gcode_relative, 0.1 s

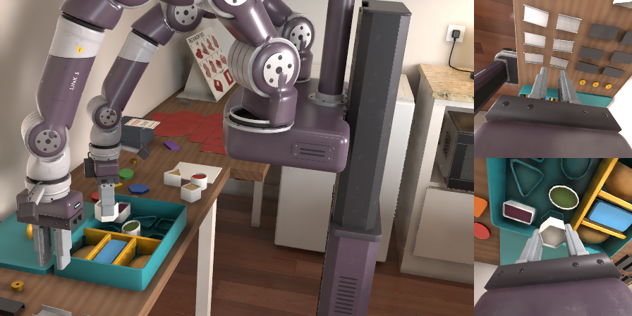R 413 95 82, 0 0 -100, -50 87 0, 45. L 360 424 147, -1 0 -100, 100 -1 -1, 24. Base. Camera -76 1163 669, 16 -92 -37, -98 -20 6

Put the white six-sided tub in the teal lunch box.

T1 G91 G1 X0.2 Y-0.2 Z-2.6 A0.0 B0.0 C-0.2 S35.3
